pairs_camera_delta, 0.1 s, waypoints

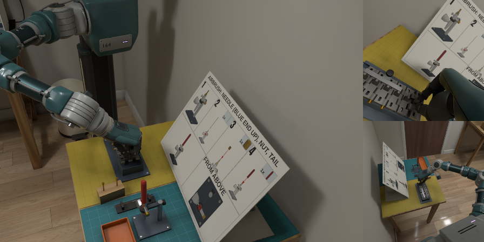R -154 96 891, -1 77 63, 94 -20 26, 0, tips 15 37 124, 17 53 126, 7 44 65, -10 42 58, -22 41 53. Camera 703, 7 -79 -61

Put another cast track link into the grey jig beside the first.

position x=+0 y=+2 z=+1 rotation rx=+0.0 ry=-0.7 rz=-0.6 thumb thumb_x=+2 thumb_y=+9 thumb_z=-3 index index_x=+1 index_y=-6 index_z=-2 middle middle_x=+0 middle_y=+0 middle_z=+0 ring ring_x=+0 ring_y=-1 ring_z=+0 little little_x=+1 little_y=-1 little_z=+1
